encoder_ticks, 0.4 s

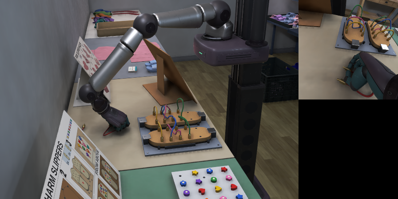R joints -18 91 2 39 0 83 -135, 540 136 -2, 4 -40 -91, -94 29 -17, 0, tips 17 37 105, 19 57 107, 7 44 63, -10 41 57, -22 41 52. Torso joints 825. Base. Camera 538 1368 689, -10 -90 -42, -99 13 -4
1840,3088,2067,2497,2051,2989,511,0,17,37,105,19,57,107,7,44,63,-10,41,57,-22,41,52,825,0,0,2048

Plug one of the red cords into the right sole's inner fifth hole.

1845,2970,2053,2630,2070,2970,505,0,19,42,103,20,50,103,7,45,62,-10,42,56,-22,42,51,825,0,0,2048
